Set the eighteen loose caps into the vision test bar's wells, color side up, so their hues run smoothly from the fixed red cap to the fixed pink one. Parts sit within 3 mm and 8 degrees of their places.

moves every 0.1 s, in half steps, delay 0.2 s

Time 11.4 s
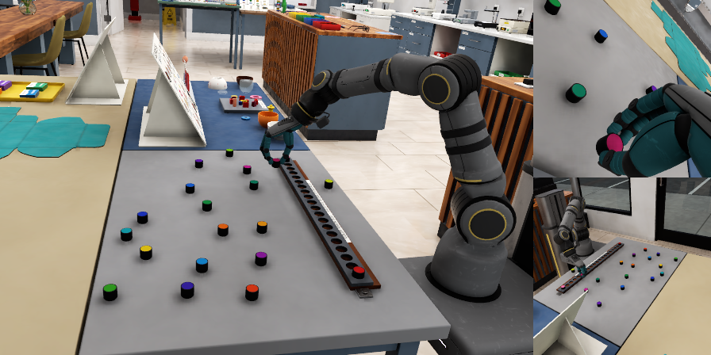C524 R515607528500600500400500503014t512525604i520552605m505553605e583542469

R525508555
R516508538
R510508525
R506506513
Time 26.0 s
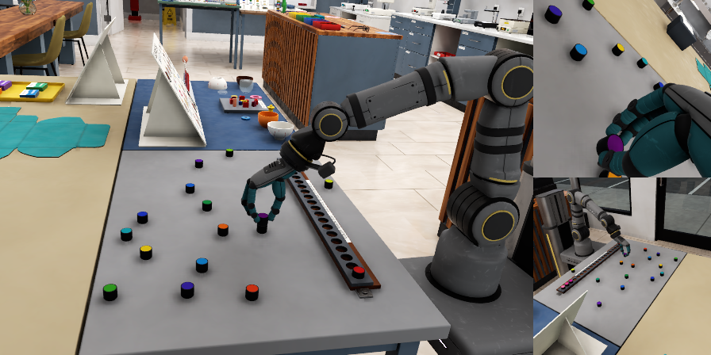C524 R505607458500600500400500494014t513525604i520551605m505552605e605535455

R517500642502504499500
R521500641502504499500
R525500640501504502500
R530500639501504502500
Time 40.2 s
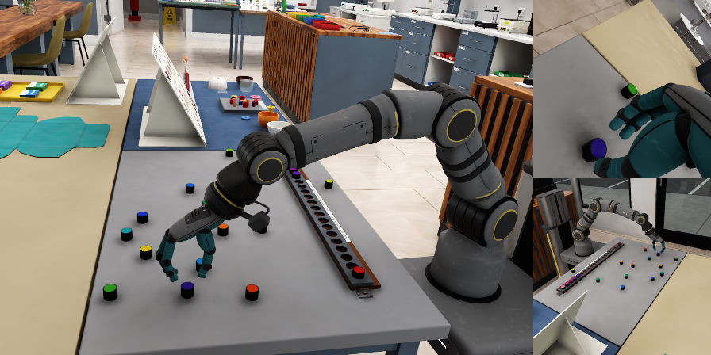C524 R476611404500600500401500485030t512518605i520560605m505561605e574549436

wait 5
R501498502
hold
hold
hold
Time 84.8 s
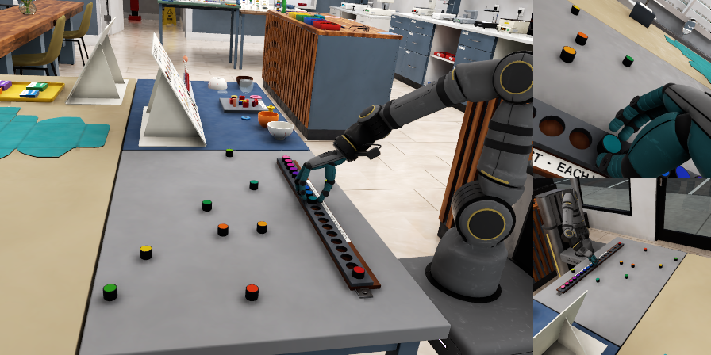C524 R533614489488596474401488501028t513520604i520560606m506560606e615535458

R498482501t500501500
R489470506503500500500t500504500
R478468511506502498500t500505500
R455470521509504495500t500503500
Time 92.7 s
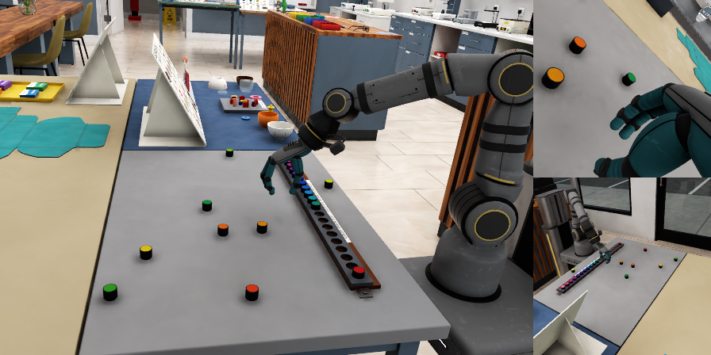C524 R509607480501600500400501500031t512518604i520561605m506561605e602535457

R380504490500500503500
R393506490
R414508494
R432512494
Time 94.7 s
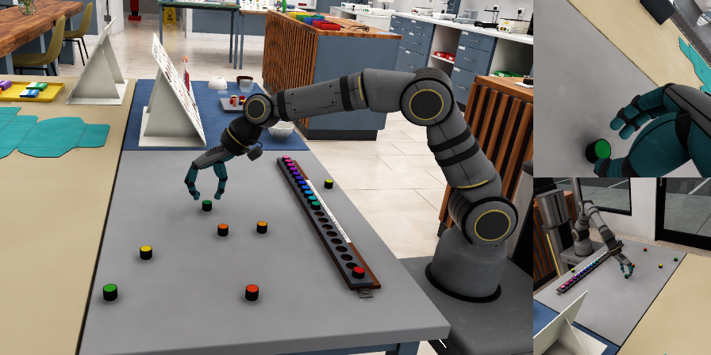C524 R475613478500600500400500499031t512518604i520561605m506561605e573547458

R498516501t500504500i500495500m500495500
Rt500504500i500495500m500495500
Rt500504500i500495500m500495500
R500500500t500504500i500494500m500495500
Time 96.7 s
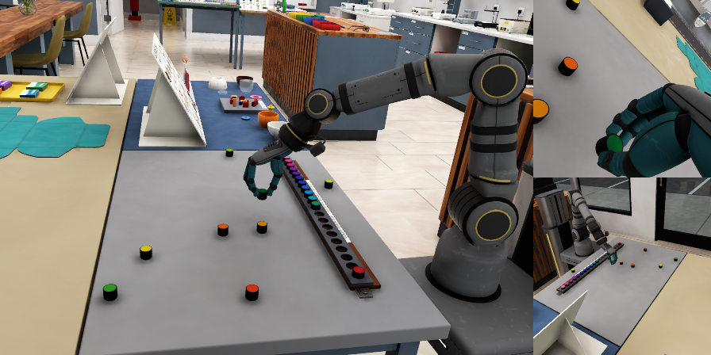C524 R512607476499600500400499499014t513524604i520551605m505551605e607535457

R606506495
R583508496
R563508497
R543508498
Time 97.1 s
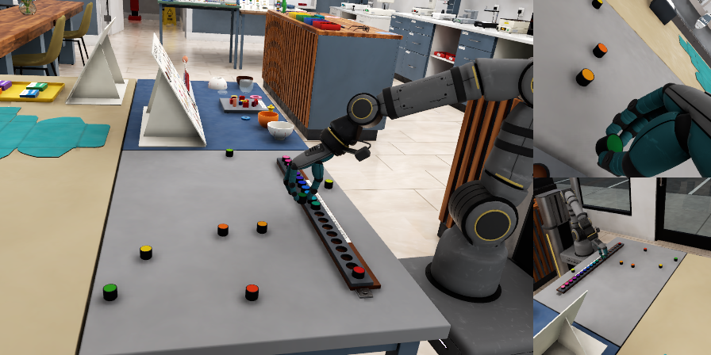C524 R529607475499600500400499498014t513524604i520551605m505551605e626536456

R528508500
R516506500
R506504501
hold
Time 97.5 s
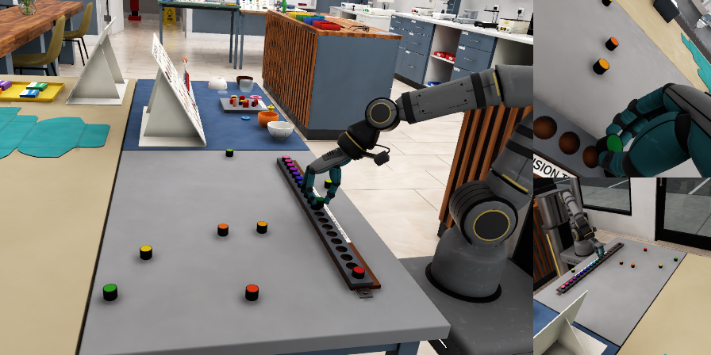C524 R535609474499600500400499498014t513524604i520551605m505551605e632538455

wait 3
R500500500
R498506501
R498516501
R498524501
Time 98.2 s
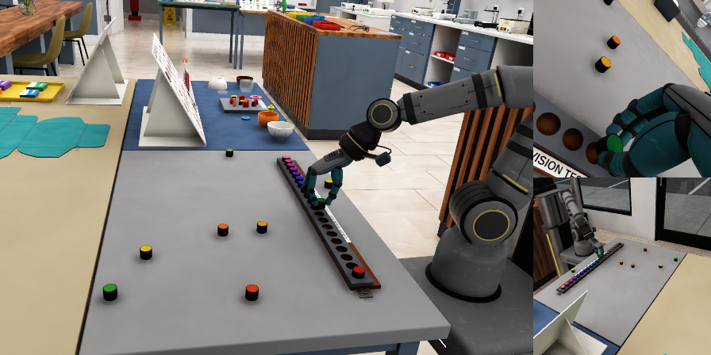C524 R536609474500600500400500498014t513524604i520551605m505551605e632538455

R498526501
R498524501t500506499i499497499m500497499
R498518501t499500500i500499500m500499500
Rt500499500i500501500m500501500
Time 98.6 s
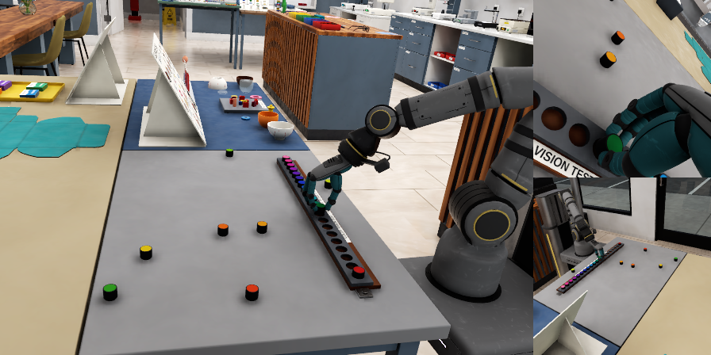C524 R535613475500600500400500498014t513524605i520551605m505551605e631538456

R498506501t500499500i500502500m500502500
Rt500498500i500503500m500503500
Rt500497500i500503500m500503500
Rt500493500i500508500m500509500
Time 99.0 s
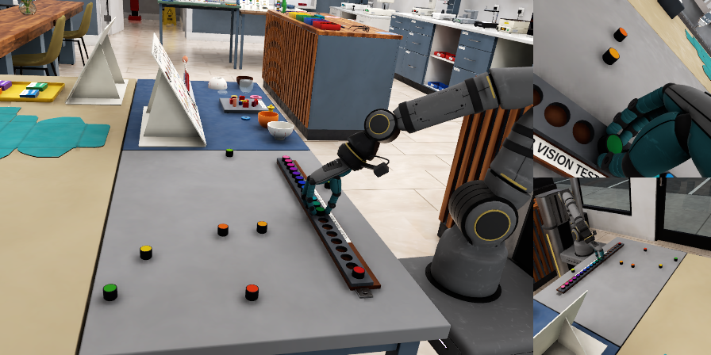C524 R535614475500600500400500498018t513523605i520553606m505553606e630537456

Rt500492500i500509500m500509500
Rt500492500i500508500m500508500
Rt500499500i500504500m500506500
R499496498t500502500i500499500
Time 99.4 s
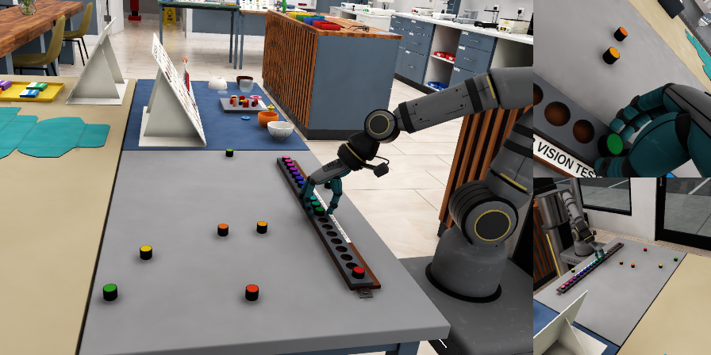C524 R535615475500600500400500498034t513515605i520563605m505561605e630537456

R497486500
R495474497m500501500
R487466490498500501500t500501500i500499500m500497500
R474466478
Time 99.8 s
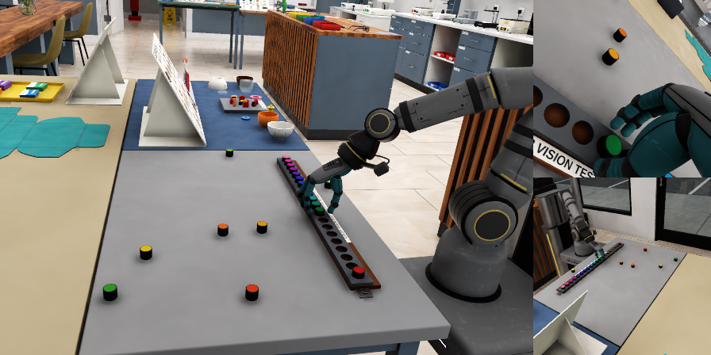C524 R535612474500600500400500498033t513517605i520561605m505564605e631538456

R455472462496502501500m500497500
R437482446494502502500
R420490432493502504500
R409496422491502505500
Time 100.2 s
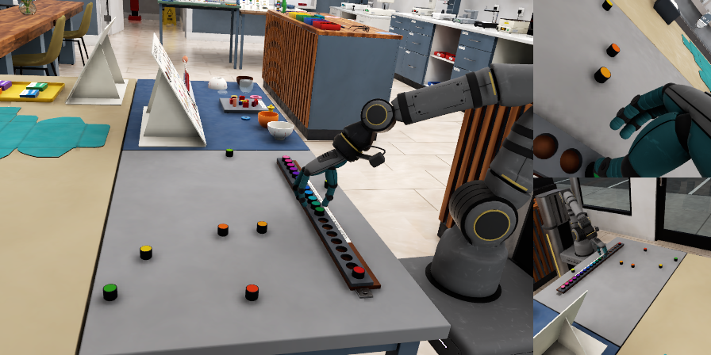C524 R527607468499600498400499499030t513518605i520561605m505561605e627537455

R403498417491504505500
R401500416491504505500
R400502414491504505500
R401500413491502505500
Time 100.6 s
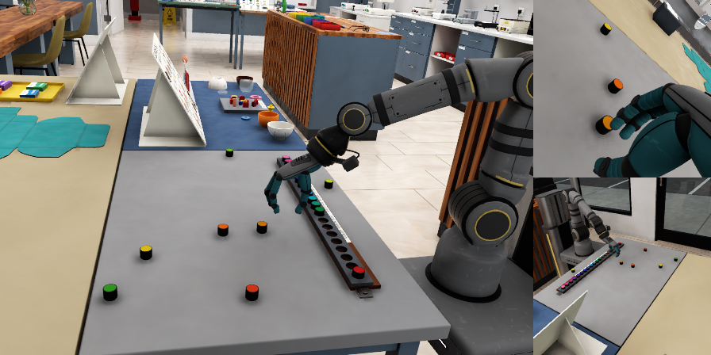C524 R510607454497600493400497501030t513518605i520561605m505561605e613534455

R403500414491502505500
R403500414489502506500
R401500416489504506500
R401500416491504505500
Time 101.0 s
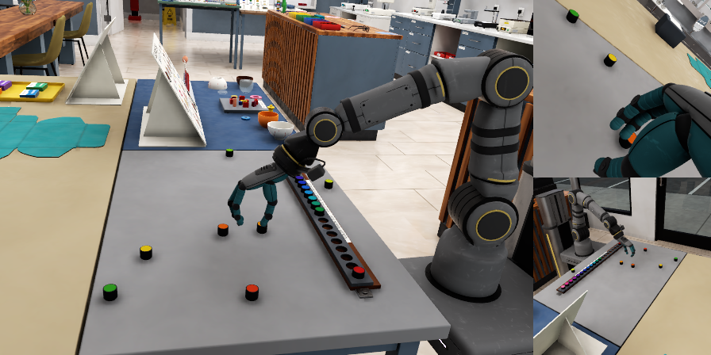C524 R495607441495599489400495502030t513518605i520561605m505561605e598536453

R403500417491504505500
R403500417492504506500
R403500417492504506500
R403500417492504506500
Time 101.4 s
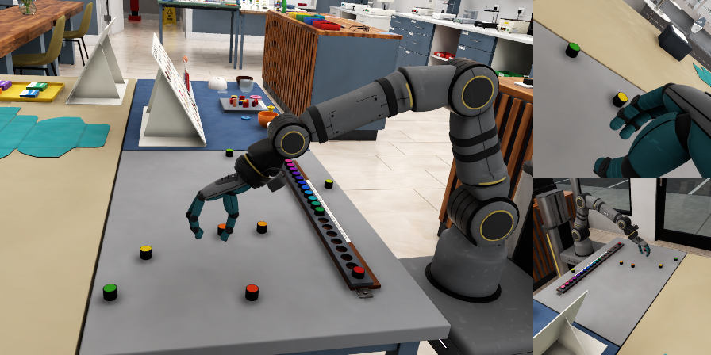C524 R478607426492598484400493505030t513518605i520561605m505561605e582541449

R401500418491504505500
R405500420491502505500
R411504428492502506500
R423506436492502506500
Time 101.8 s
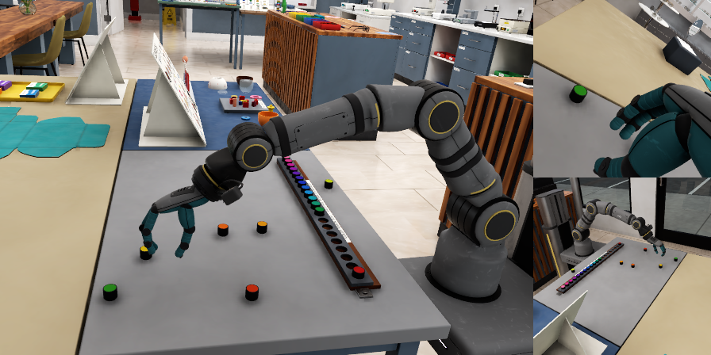C524 R461607412489597479401491507030t513518605i520561605m505561605e567552442

R441510451
R454512463495502504500
R470512476
R480510485
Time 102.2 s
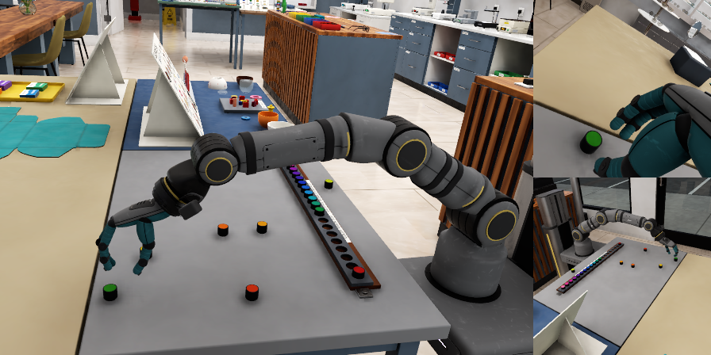C524 R450609402487596476401489509030t513518605i520561605m505561605e557567437

R490506491
R495504497
hold
R498500501
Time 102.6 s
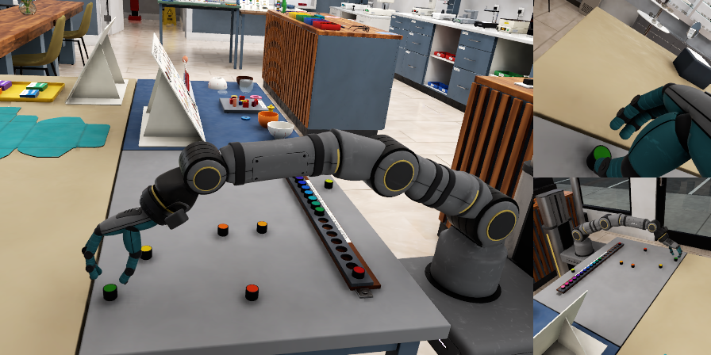C524 R447611400486596475401488509030t513518605i520561605m505561605e554573436

hold
hold
hold
R501508502
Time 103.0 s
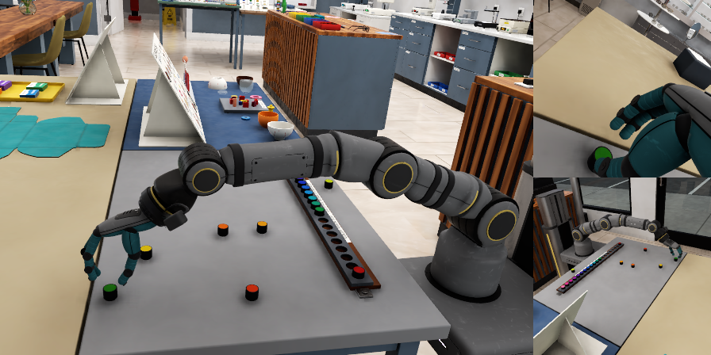C524 R447611400486596475401488509030t513518605i520561605m505561605e554573436

R501518502
R501526502
R500526503t500503500i500497500m500498500
R500520503t500505500i500494500m500496500
R500514503t500505500m500496500
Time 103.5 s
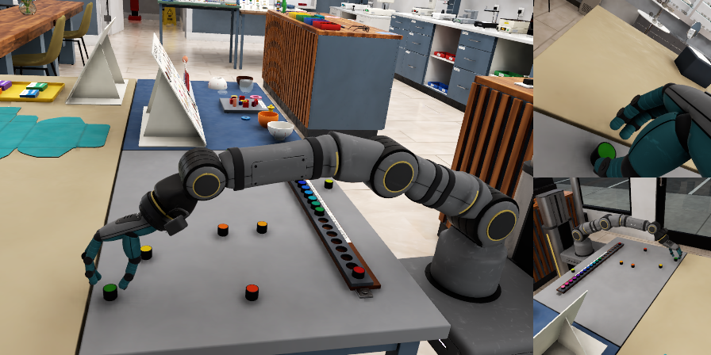C524 R447614400486596475401488509030t513518605i520561605m505561605e554572436

Rt500505500i500494500m500496500
R500502500t500504500i500494500m500496500
Rt500504500i500494500m500496500
Rt500499500i500499500m500496501
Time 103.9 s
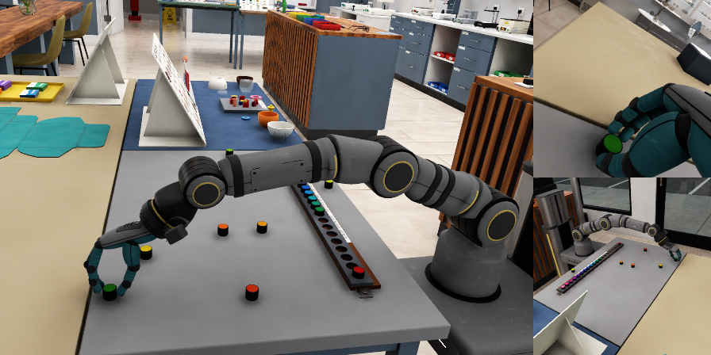C524 R447616400486596475401488509019t513523605i520554606m505556605e554572436

Rm500496500
R501498502i499500499m500495500
R501486502t500503499i499497499m500499499
R503472503t500508498i499495499m500499499
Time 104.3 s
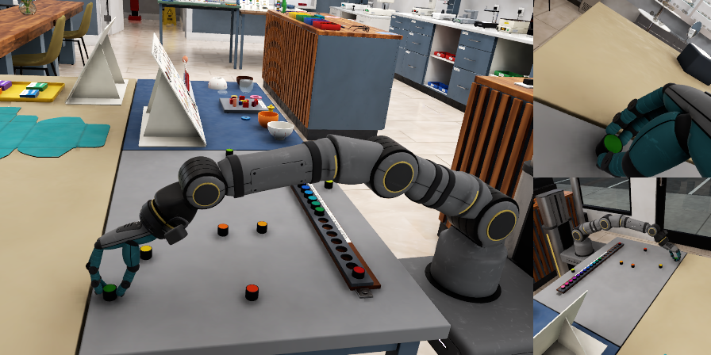C524 R447616400486596475401488509017t513522605i521553606m505552605e554573436

R510458509t501513497i499493498m500497498
R522456521500498500500t501510498i499495499m500497499
R545462538500496500500
R566470554500494500500
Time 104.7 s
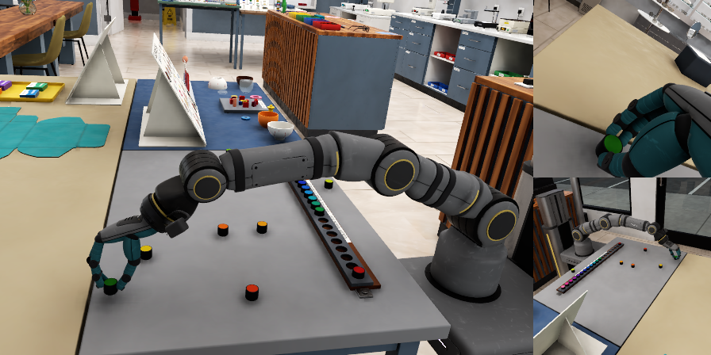C524 R448612401486596475401488509015t512524604i520552606m505551605e556569437

R587480570499492498500t501508498i499494498
R602490579499490498500t501509498i499493498
R610498585500490500500t501510497m500496498
R611500587502490499500t501512497i499493498m500495498
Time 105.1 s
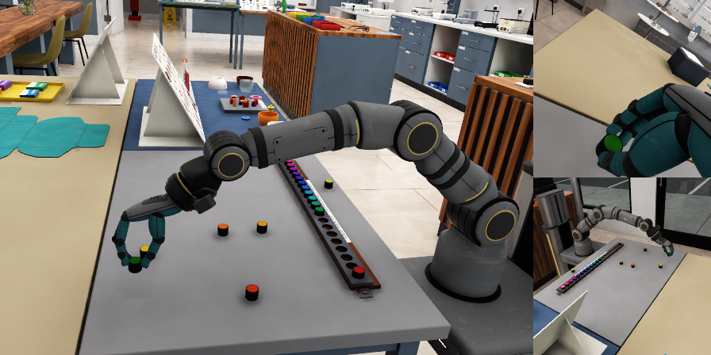C524 R459607410486596474401487506015t513524605i520552606m505551605e568551445

R611502587502490499500
R610502588500488497500
R610502588500488497500
R610500588500488497500
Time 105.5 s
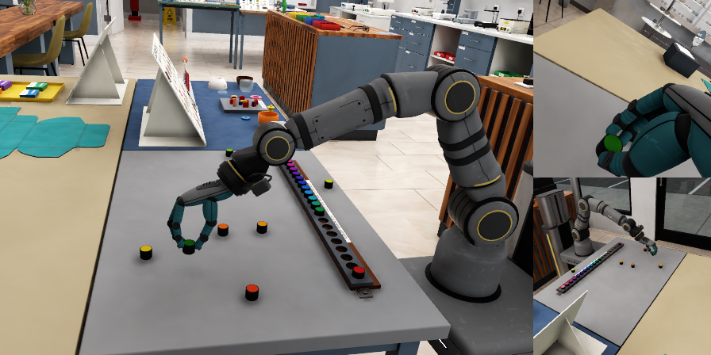C524 R481607426488596474401487499014t512524605i520551606m505551605e585540455

R610500588500488497500
R610500588500488497500
R608500587500488500500
R607500585500488500500
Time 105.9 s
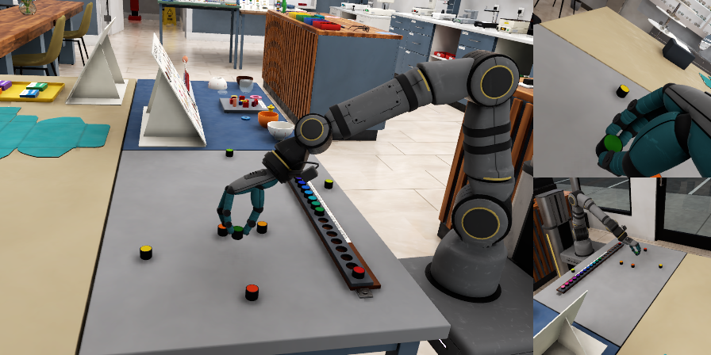C524 R498607439490596474401488493014t512525605i520551606m505551605e603535454

R607498585499490498500
R606498586499490498500
R599500579499490498500
R586502569499490498500
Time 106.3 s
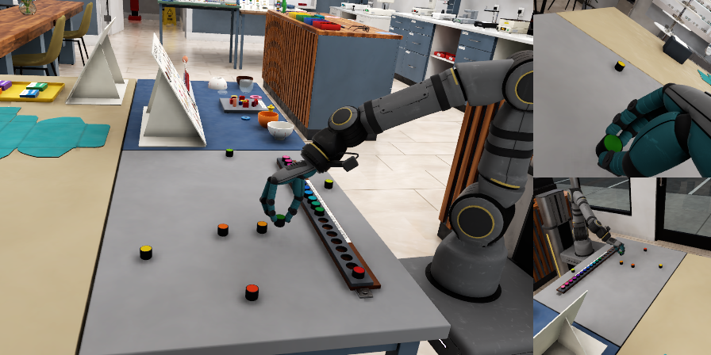C524 R518607454491596473402487487014t512525605i520551606m505551605e616535447

R569504555499492498500
R551506543499494498500
R534506532
R522508521502496499500t502508498i499494498m500498499
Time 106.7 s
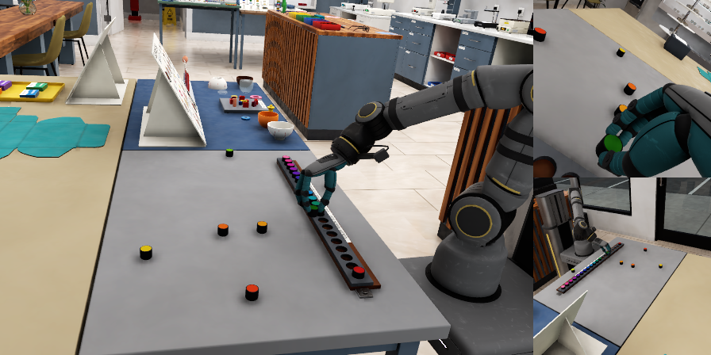C524 R533607465492596472402487482014t512525605i520551606m505551605e620536445

R513506513
hold
hold
R498500501499500498500
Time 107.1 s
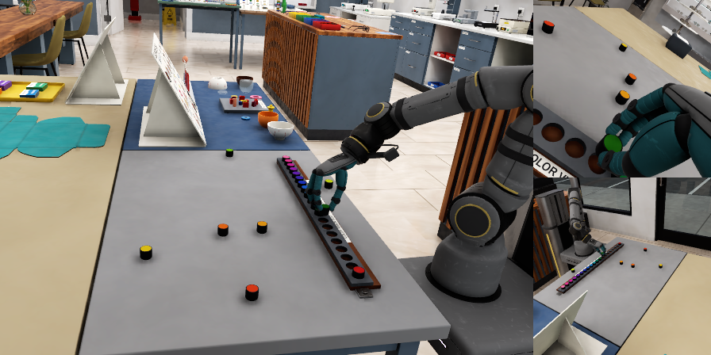C524 R537609468493596472403488480014t513524605i520551606m506551605e621536445

hold
hold
R498510501
R498520501
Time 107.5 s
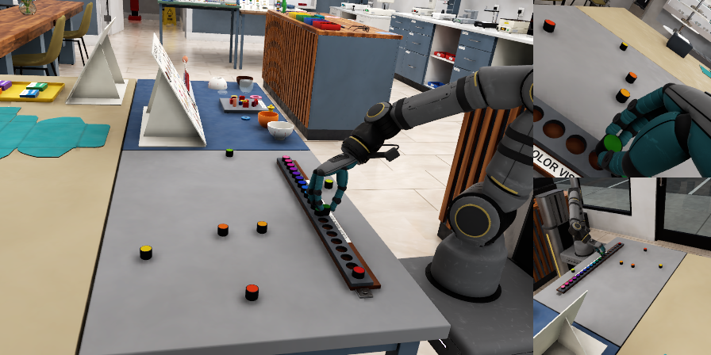C524 R537609468494596472403488481015t513524605i520551606m506551605e620536445

R497526503
R496524501t501506499i499495499m500498500
R497520500t500502500i500498500m500499500
R500514500t500499500i500501500m500501500
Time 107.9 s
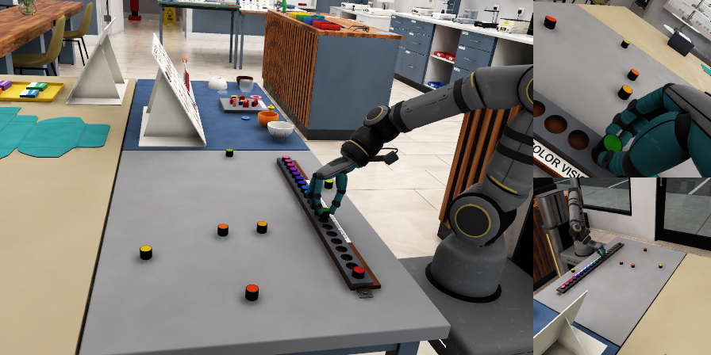C524 R537612469494596472403488481015t513524605i520551606m506551605e619535447

R498508501t500499500
Rt500498500i500502500m500502500
Rt500497500i500502500m500503500
Rt499493500i500507500m500507500
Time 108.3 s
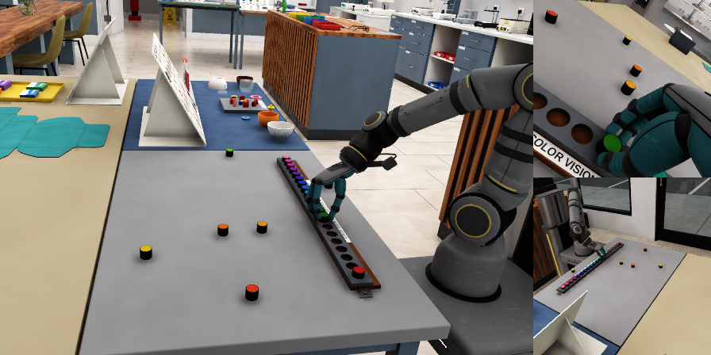C524 R537614469494596472403488480017t513523605i521553606m506553605e618535447

Rt499491500i499508499m500507500
Rt499491500i499505499
Rt498490500
R500502500t498491500
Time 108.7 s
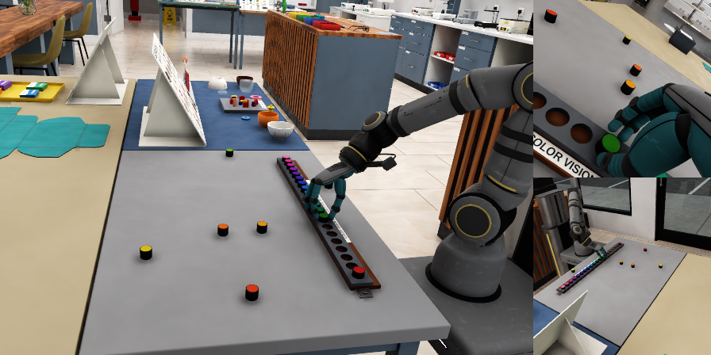C524 R537614469494596472403488480026t514521604i520560606m506559605e618535447

R500494500t498491501
R498482501t499499501
R493470511500504500500t500504500
R485468523500508500500t501506500
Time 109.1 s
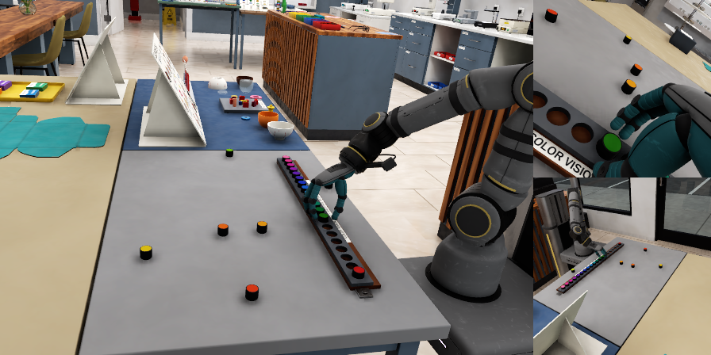C524 R537614468494596472403488480036t512512604i520561605m506561605e618535447

R473472543500516500500
R459480563502522499500
R445488584502530499500
R437494599502536499500
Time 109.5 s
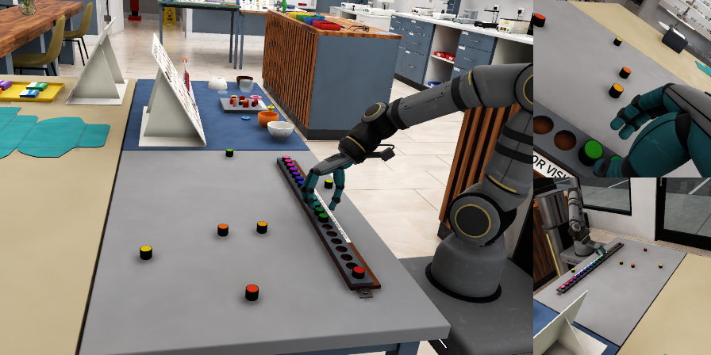C524 R534609473492596472402488486031t513518605i520561605m506561605e617535448

R432498609502540499500
R430500613502540499500
R428500614503540497500
R430500613503542497500
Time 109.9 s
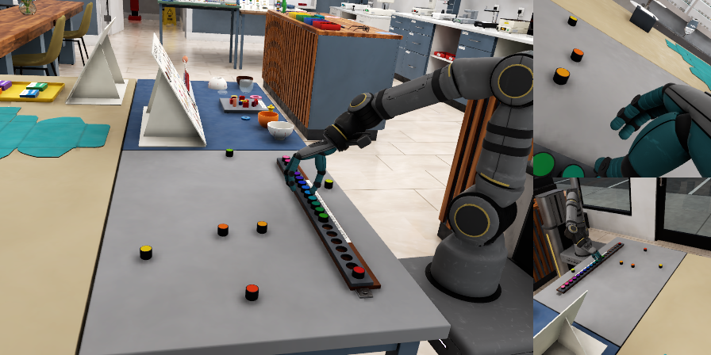C524 R524607490488596475401490507030t513518605i520561605m506561605e607535457

R430500613503542497500
R429500611502542499500
R427500613502542499500
R427500613502542499500
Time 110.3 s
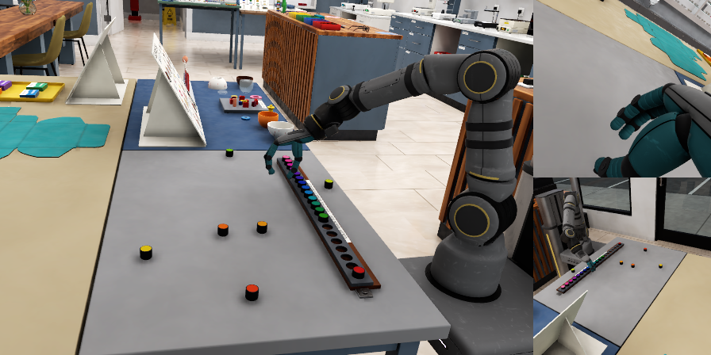C524 R512607510485597479405491530030t513518605i520561605m506561605e597537467

R427500613504542499500e434538552
R429500611504540499500e429546549
R429500611504540499500
R429500611502540499500
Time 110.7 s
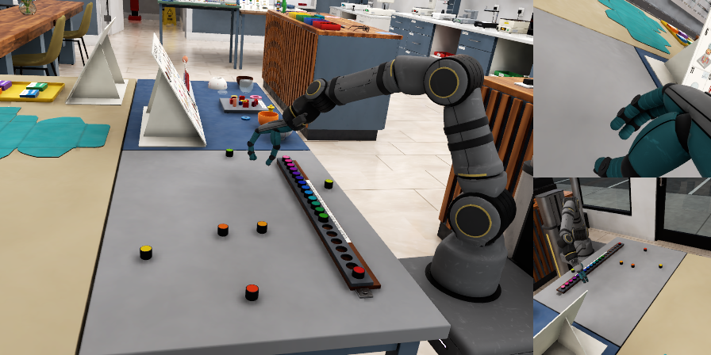C524 R500608530482597484415493553030t513518605i520561605m506561605e585544476

R432502603502538499500
R439504592502536499500
R452508574504528499500
R461510556504522499500
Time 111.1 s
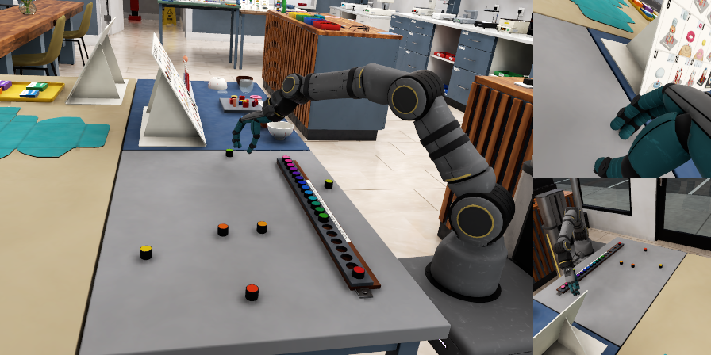C524 R489608550480597489429494570030t513518605i520561605m506561605e571557484

R472512539503516500500
R481512524
R490510516501506502500
hold
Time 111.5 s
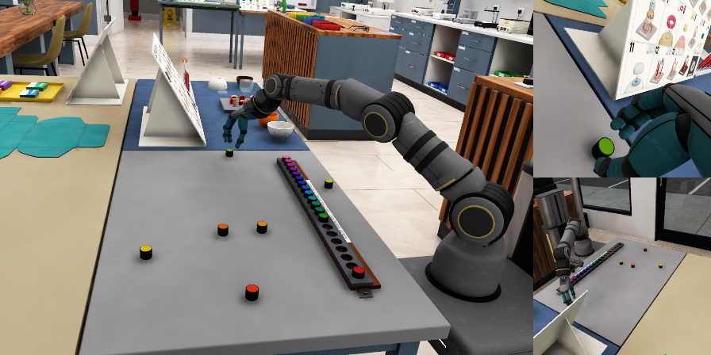C524 R482610560480598493439493579030t513518605i520561605m506561605e565568488

R497504503
R498502501
hold
hold
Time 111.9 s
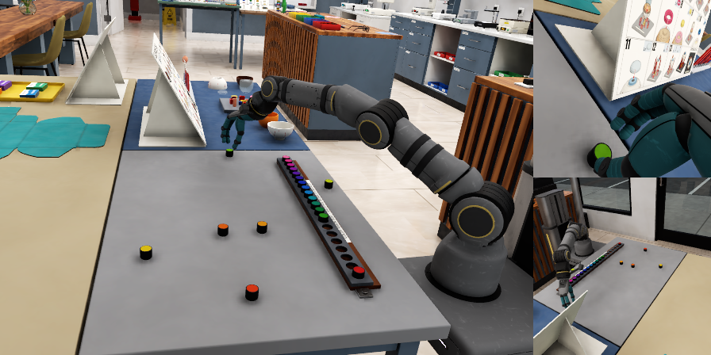C524 R481611561479598494440492580030t513518605i520561605m506561605e564570489

hold
hold
hold
R500498497
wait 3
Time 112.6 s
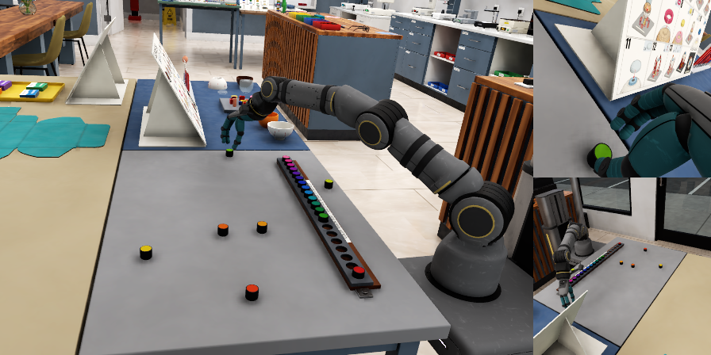C524 R481611561479598494440492580030t513518605i520561605m506561605e564569489

R497508500
R498518501
R498526501
R498526501t500502500i500498500m500497500
